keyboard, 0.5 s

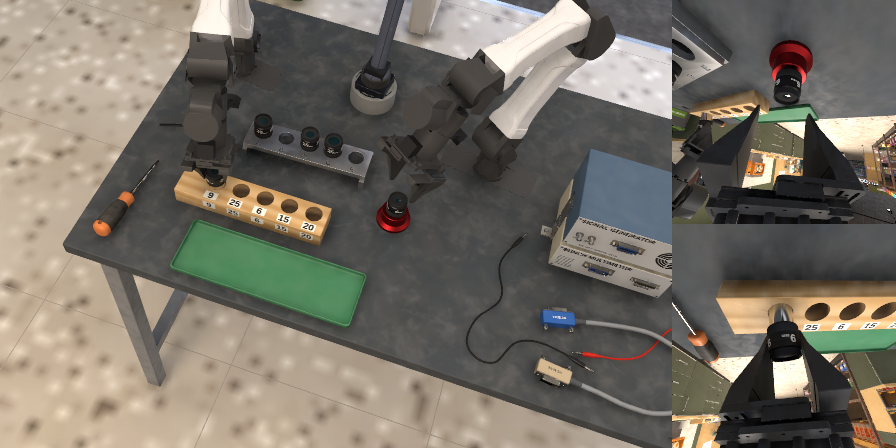R -146 1102 821, -3 93 -37, 100 0 -8, 37. L 212 1078 793, -47 83 -31, 56 0 -83, 60. Camera 1181, 6 84 55, 100 -8 0

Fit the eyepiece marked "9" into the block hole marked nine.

R> f19 w7 k10 j1 x10
